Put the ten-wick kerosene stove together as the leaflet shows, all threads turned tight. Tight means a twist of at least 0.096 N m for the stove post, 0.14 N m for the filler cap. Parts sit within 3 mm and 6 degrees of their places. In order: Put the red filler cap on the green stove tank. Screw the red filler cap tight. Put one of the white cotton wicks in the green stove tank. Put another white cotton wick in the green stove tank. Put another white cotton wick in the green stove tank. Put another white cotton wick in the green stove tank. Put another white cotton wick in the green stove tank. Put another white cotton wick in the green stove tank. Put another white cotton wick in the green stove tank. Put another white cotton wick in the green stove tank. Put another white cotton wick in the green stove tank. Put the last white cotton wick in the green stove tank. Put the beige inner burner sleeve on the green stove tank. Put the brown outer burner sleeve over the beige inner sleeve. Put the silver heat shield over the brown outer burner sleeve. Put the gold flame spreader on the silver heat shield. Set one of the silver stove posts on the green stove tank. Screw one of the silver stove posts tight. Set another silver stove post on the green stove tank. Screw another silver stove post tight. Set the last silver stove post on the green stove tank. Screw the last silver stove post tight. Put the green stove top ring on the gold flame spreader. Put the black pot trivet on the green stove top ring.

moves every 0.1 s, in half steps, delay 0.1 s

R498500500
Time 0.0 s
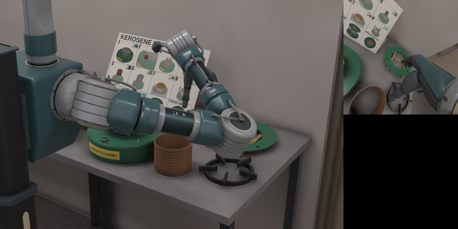C524 R520657642499600500560500580096t515488623i521606624m504606625r487607622l472604602e537644553

Rm500498500
Ri498500500m500481499r500489501l500498501
Ri496500500m500456485r500458494l502476507
Ri495500500m502445462r502437467l506446496
Rm502460457r503450448l507440468
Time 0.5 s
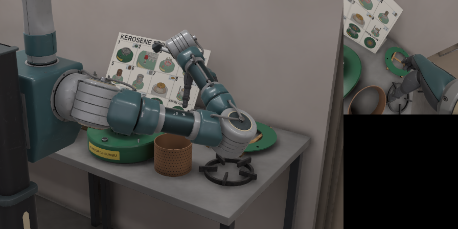C524 R520657642499600500560500580080t515488623i517606624m504560608r488561613l474575609e537644553

Ri498500500m502483470l505463455
Rr501497480l501490465
Rm500499494l500500486
Rm500500495r500501495l500501494
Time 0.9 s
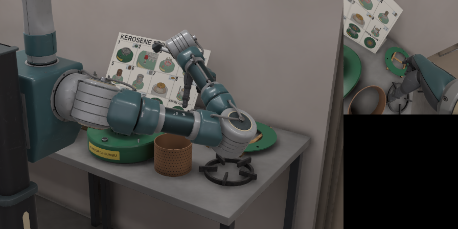C524 R520657642499600500560500580072t515488623i515605624m506543578r490539570l478538563e537644553

B500502500
Rr500500498 B499508500
Rr500500499 B499516500
B498525500
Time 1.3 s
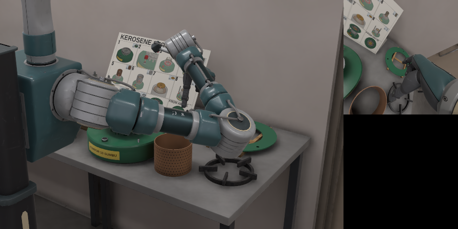C524 R517657643499600500560500580072t515488623i515606624m506543574r490540567l479539560e534644555

B498532501
B497539501
B497546501
B496552500
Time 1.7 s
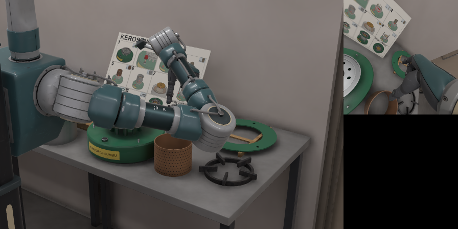C524 R503657653499600500560500580072t515488623i515606624m506543574r490540566l479539560e520644564

B496557501
B496561501
B495565501
B495568501
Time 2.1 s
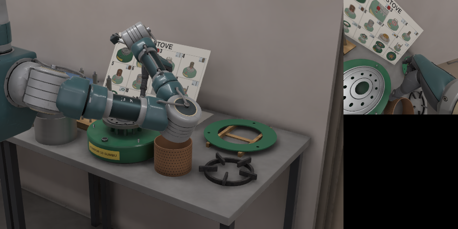C524 R481657667499600500559500580072t515488623i515606624m506543574r490540566l479539560e498644578

B495570501
B495571501
B495572501
B495571501
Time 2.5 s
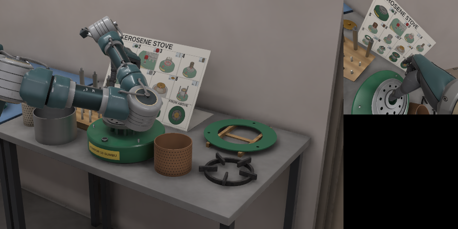C524 R455657684499600500559500581072t515488623i515606624m506543574r490540566l479539560e472644595

B495569501
B495567501
B496564501
B496560501
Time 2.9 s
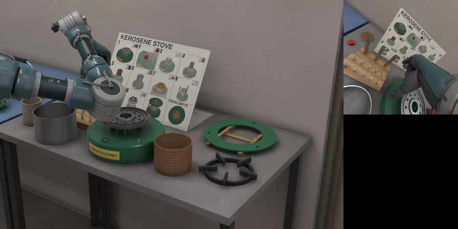C524 R429657700499600500559500581072t515488623i515606624m506543574r490540566l479539560e448644611

B496554501
B496548501
B497542500
B497536500
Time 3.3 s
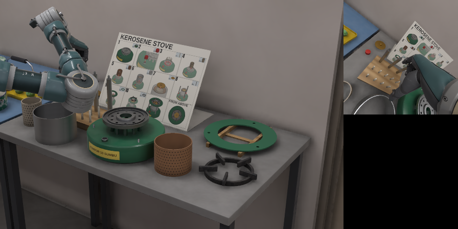C524 R411657712500600500559500581072t515488623i515606624m506543574r490540566l479539560e429644623

B498529500
B499521501
R498502498 B499513500
hold
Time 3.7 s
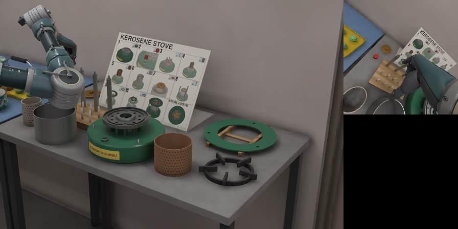C524 R402657717500600500559500581072t515488623i515606624m506543574r490540566l479539560e421644628

hold
hold
hold
hold
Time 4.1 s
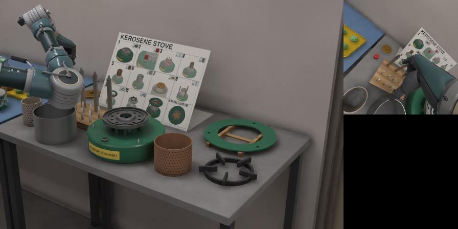C524 R403657717499600500559500581072t515488623i515606624m506543574r490540566l479539560e421644628

R496500510500498500500t500503501i500498501
R495500524t500508502i500492502
R494508546500494500500t500511501i500488501
R491518566500490498500t500512500i500489500
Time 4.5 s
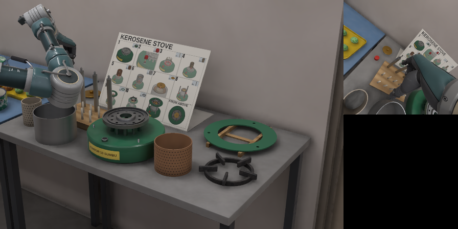C524 R402657722499600500557501582060t515495625i515596627m506543574r490540566l479539560e420644632

R491530582500490498500t500510500i500493499
R490536592502488500500t500511500i500492500
R492544594502488500500t500512500i500488500
R493548588502488498500t500511500i500489500
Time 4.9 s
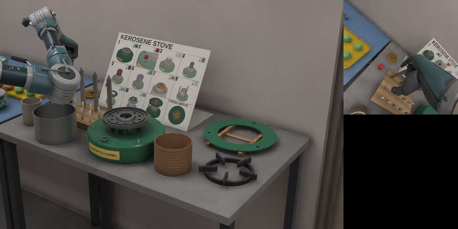C524 R401665741499600499550501587039t515510625i515584626m506543574r490540566l479539560e415647645

R491556576502490498500t500503500i500498500
R491564564502492500500t501518497i501483497m500500498r500500498l500500498
R494570550502494500500t500501500i500497500m500501500r500501500l501500500
R497574538500496500500t500503500i500495500m500500501r500500501e481520515
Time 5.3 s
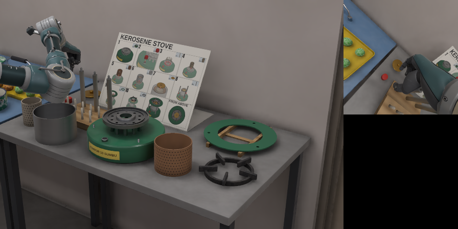C524 R400678755500600500544501590019t516523624i516570625m506543573r490540565l479539559e409651654

R497576522500496498500t499494501i499506501r500500501l500500501
R498568512502498498500
R496552504
R498536500
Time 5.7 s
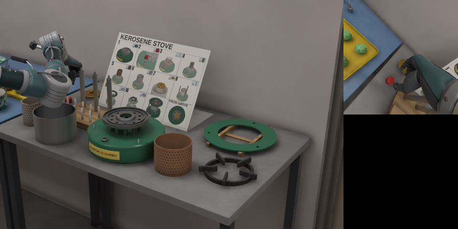C524 R400692758500600500543500591027t515517625i515576626m506543575r490540566l479539560e406656655

R498518500
hold
R498500500
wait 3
R496510494
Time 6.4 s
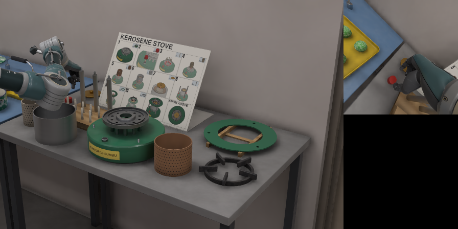C524 R400694759500600500543500590028t515517625i515576626m506543575r490540566l479539560e405657654

R494522492
R494536492500500502500
R494544494
R496540496
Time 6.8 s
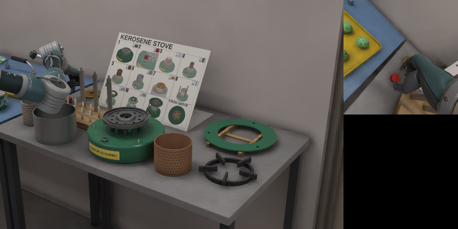C524 R399701757499600500543500590028t515517625i515576626m506543575r490540566l479539560e405660652

R496526498
R498514500
hold
hold
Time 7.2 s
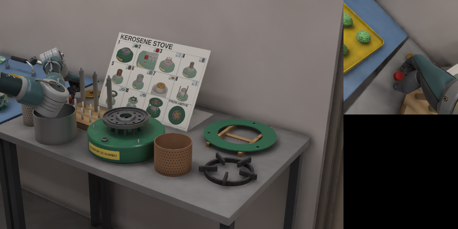C524 R399704757499600500543500590028t515517625i515576626m506543575r490540566l479539560e404662652

hold
Rt500506500i500495500
hold
Rt500506500i500495500
Rt500505500i500494500
Rt500505500
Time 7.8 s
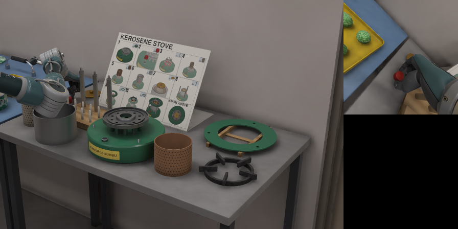C524 R399704757499600500543500590019t515523625i515571626m506543575r490540566l479539560e404662652

Rt500505500i500494500
Rt500501500i500498500
Rt500504499i500494499m500500499r500500499l500500499
Rt501509497i501490497m500500497r500500497l501500497
